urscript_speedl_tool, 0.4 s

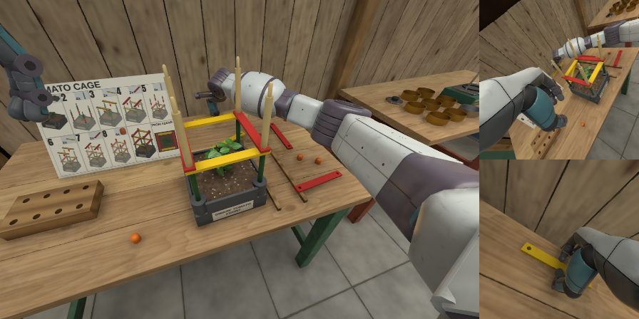R -127 493 829, -1 100 3, -31 -3 95, 8, tips 24 36 133, 27 75 135, 9 54 86. L -247 98 165, 0 100 0, -21 0 -98, 36, tips 21 -30 153, 34 -86 154, 9 -86 155. Base. Head -32 43. Camera 493, 0 68 73, 100 0 0

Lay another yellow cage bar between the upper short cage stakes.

speedl(in_tool([0.000, 0.004, -0.082, 0.00, 0.00, 0.00]), a=5) # right
rq_move(255) # right
set_thumb([0.000, 0.000, 0.000]) # right
set_index([0.000, 0.000, 0.000]) # right
set_middle([0.000, 0.000, -0.012]) # right
speedl(in_tool([0.000, 0.000, 0.000, 0.00, 0.00, 0.00]), a=5) # left
rq_move(178) # left
set_thumb([0.000, 0.000, 0.000]) # left
set_index([0.000, 0.000, 0.000]) # left
set_middle([0.000, 0.000, 0.000]) # left
set_base([0.000, 0.000, 0.000])
set_head([0.00, 0.00])
